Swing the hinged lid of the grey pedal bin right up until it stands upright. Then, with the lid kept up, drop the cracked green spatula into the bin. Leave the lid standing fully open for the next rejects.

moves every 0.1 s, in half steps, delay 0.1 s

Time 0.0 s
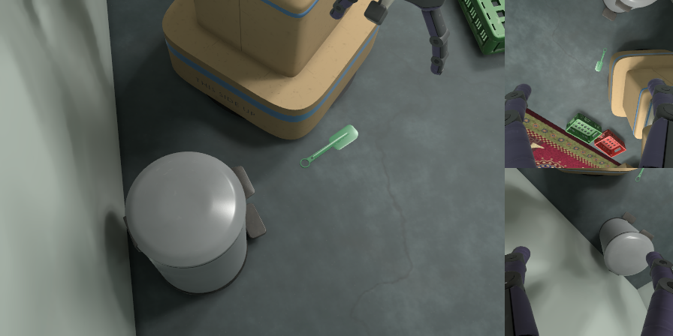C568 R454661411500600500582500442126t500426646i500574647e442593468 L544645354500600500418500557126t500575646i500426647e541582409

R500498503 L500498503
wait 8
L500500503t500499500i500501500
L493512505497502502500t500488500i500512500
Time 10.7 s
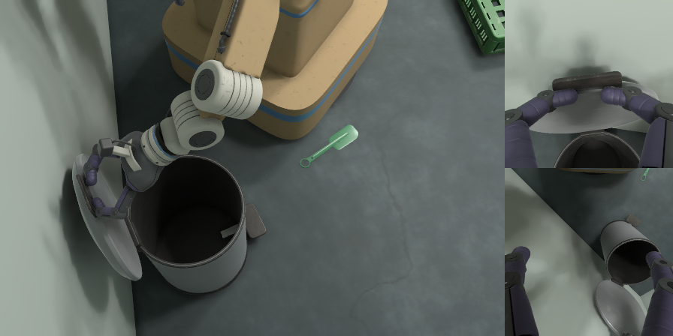C568 R454683411500600500582500443126t500426646i500574647e435615463 L434705321422556472466500594022t500520630i500481630e507643388

L490496497
L492498499
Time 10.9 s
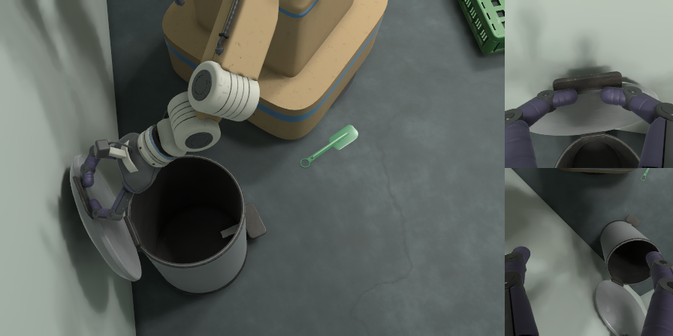C568 R454683411500600500582500443126t500426646i500574647e435615463 L433705320422556472466500594021t500520630i500481630e507644387

L502496503
L503496505i500499502
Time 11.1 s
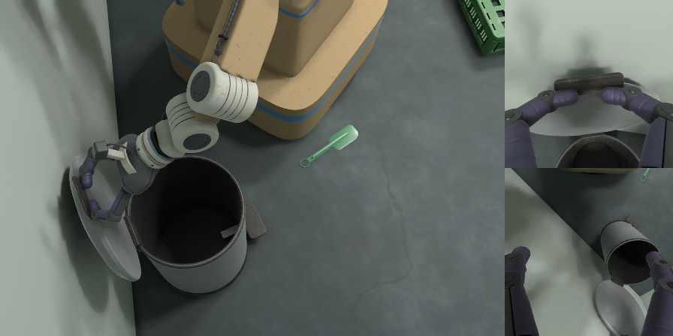C568 R454683411500600500582500443126t500426646i500574647e435615463 L433705320422556472466500594021t500520630i500482630e507644387

Li500499501
hold
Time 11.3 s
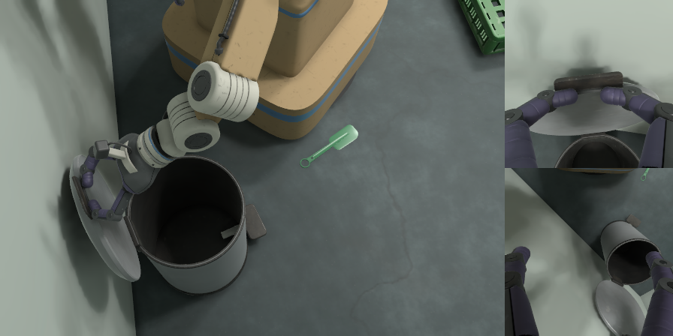C568 R454683411500600500582500443126t500426646i500574647e435615463 L433705320422556472466500594022t500520630i500481631e507643388

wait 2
L516496509t500502500i500498500
L534498513
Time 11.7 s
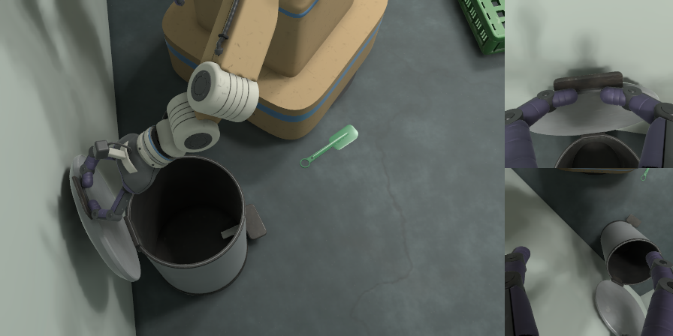C568 R454683411500600500582500443126t500426646i500574647e435615463 L434705320422556472466500594022t500520630i500481631e507643388

L553498517
L571500521
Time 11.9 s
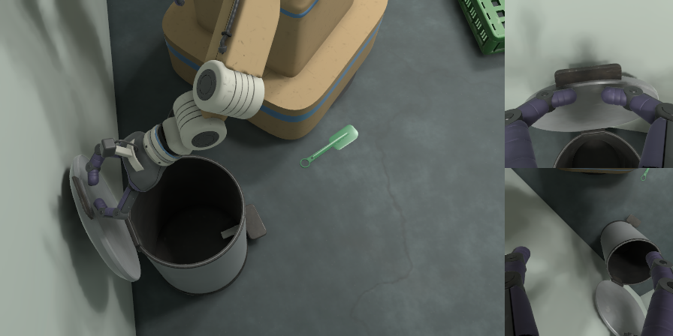C568 R454683411500600500582500443126t500426646i500574647e435615463 L438705322422556472466500594025t500521630i500479631e507640390

L590502527
L598508529502498496500e516474501
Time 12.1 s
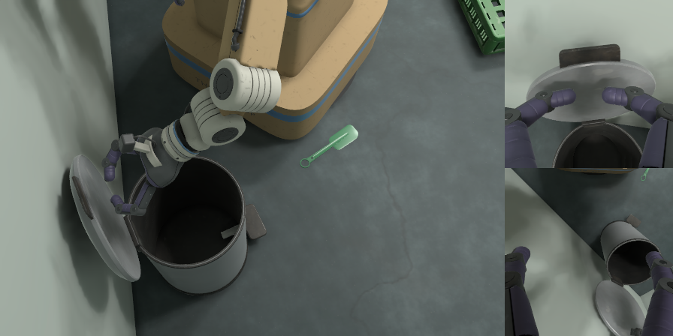C568 R454683411500600500582500443126t500426646i500574647e435615463 L447705324422556472466500594026t500521630i500479631e507637391

L602512531506494491500e516474501
L602514534511492485500e516476501
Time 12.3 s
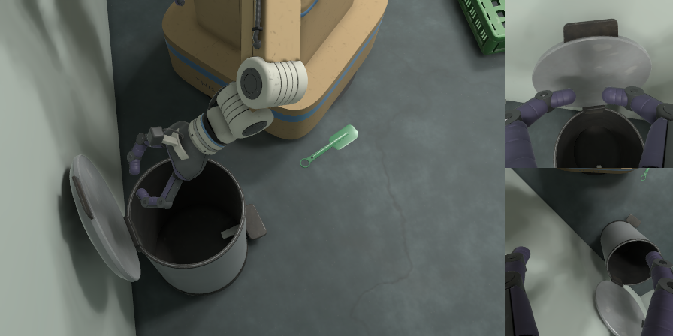C568 R454683411500600500582500443126t500426646i500574647e435615463 L457707327423557471464500593026t500521630i500479631e509634392

L601518537515492482500
L597522534516492481500
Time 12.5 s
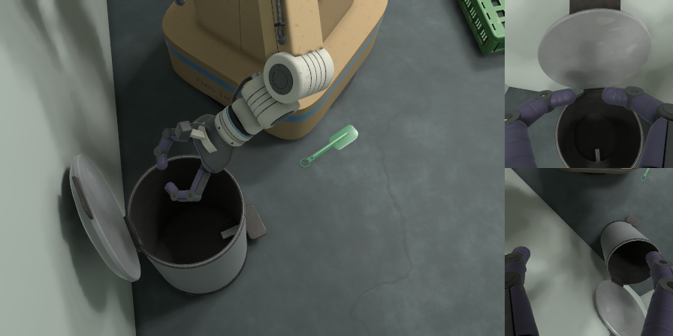C568 R454683411500600500582500443126t500426646i500574647e436615463 L469709331428563470461498592026t500521630i500479631e510631393

L596526536515492480500
L595532538515490480500
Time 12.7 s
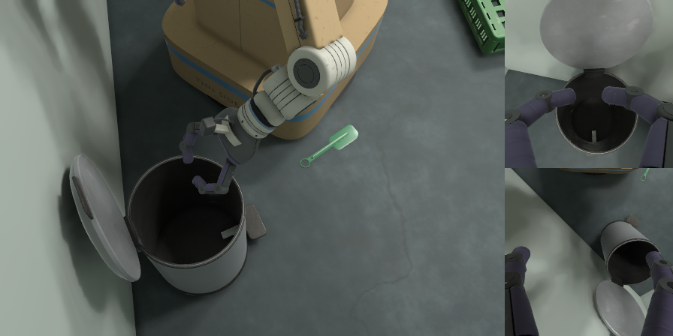C568 R454683411500600500582500443126t500426646i500574647e436615463 L479712334433568472458496590026t500521630i500479631e511629393

L594538540516490481500
L589544540516490481500e512502482
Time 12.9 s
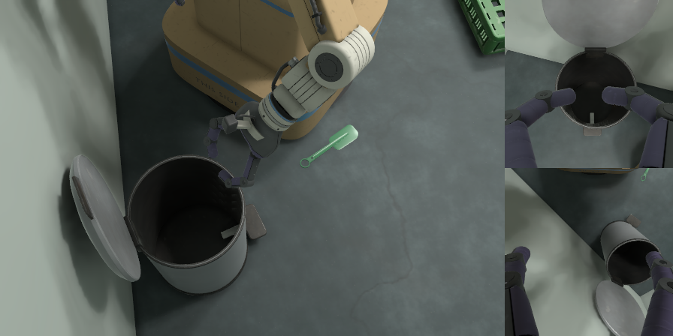C568 R454683411500600500582500443126t500426646i500574647e436615463 L489716339439574473454494588026t500521630i500479631e512629392

L586550540515490480500
L585554541515490480500
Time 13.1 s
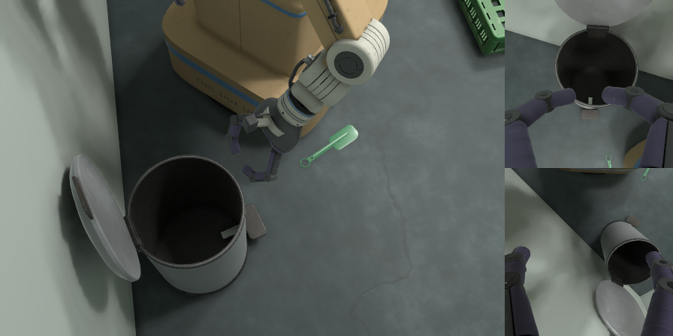C568 R454683411500600500582500443126t500426646i500574647e435615463 L499721343444579475450492586026t500521630i500479631e514629390

L579558543516490481500
L575562545513490481500
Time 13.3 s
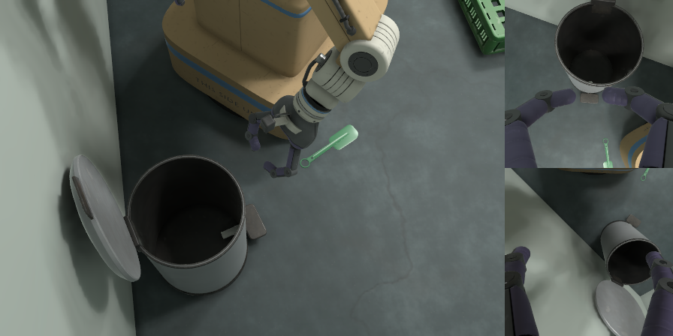C568 R454683411500600500582500443126t500426646i500574647e435615463 L507727347451584477446491584026t500521630i500479631e514632387

L570566544513490481500
L563570544513490481500e499542474
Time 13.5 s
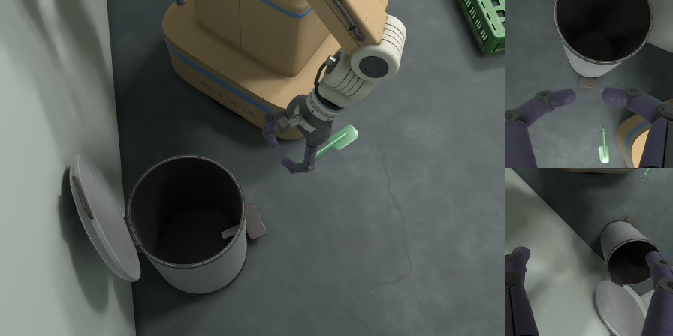C568 R454683411500600500582500443126t500426646i500574647e435615463 L515735352457588479442491581026t500521630i500479631e514636385

L558574545515490482500e498550472
L555576544515488482500
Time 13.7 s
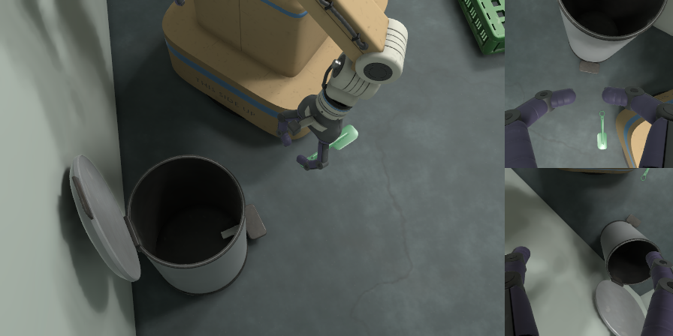C568 R454683411500600500582500443126t500426646i500574647e435615463 L522743357464592483439490578026t500521630i500479631e515641381

L551580545513490481500
L545580544513490481500
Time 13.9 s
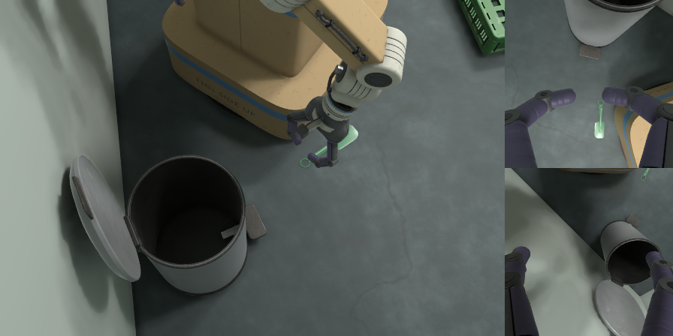C568 R454683411500600500582500443126t500426646i500574647e435615463 L528752361470595487435490575026t500521630i500479631e513648379

L542584546513490481500
L535586544512490482500
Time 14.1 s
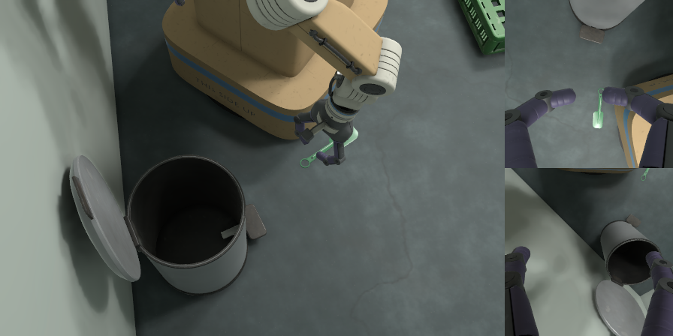C568 R454683411500600500582500443126t500426646i500574647e435615463 L533761366477597491431491572026t500521630i500479631e512657378

L531588544512490482500e482584510
L528588544513490484500
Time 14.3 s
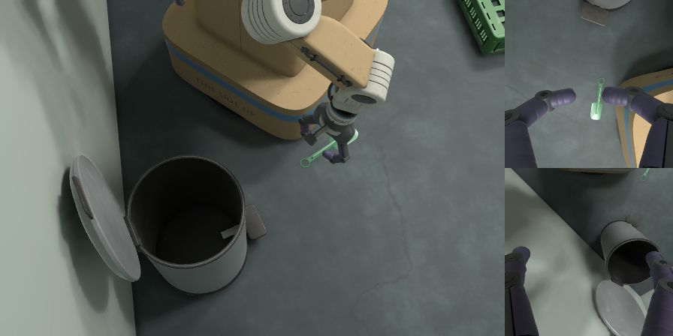C568 R454683411500600500582500443126t500426646i500574647e435615463 L537771371484599495428492569026t500521630i500479631e510666379

L525592543512488482500
L520592542512488482500
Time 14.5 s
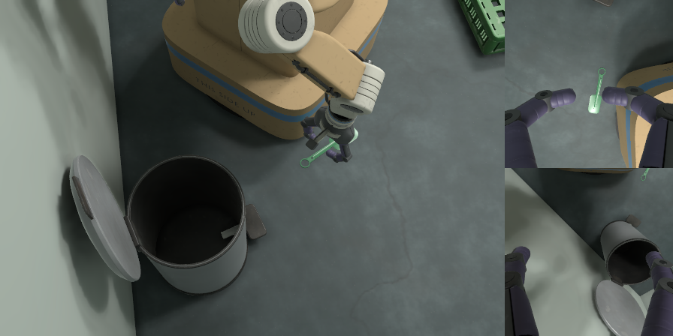C568 R454683411500600500582500443126t500426646i500574647e435615463 L540781376490599500425493566026t500521630i500479631e508675380

L515594543513490481500
L513592542513490481500e498570526
